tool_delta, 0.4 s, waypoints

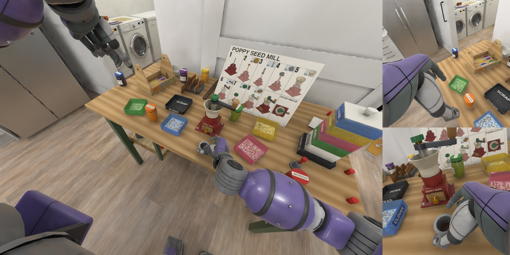R 62 458 297, -53 69 49, 71 3 71, 45, tips 15 6 124, 15 87 125, 6 43 74, -10 40 66. L -198 144 371, 22 94 27, 77 0 -64, 44, tips 15 -6 124, 15 -87 125, 6 -44 74, -10 -40 66. Base. Head 18 49. Camera 501, 0 76 65, 100 0 0

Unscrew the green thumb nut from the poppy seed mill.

R625543414497445502501t500499500i500500500m500500500r500500500 L500500500500500500501t500501500i500500500m500500501r499500500 B500500500
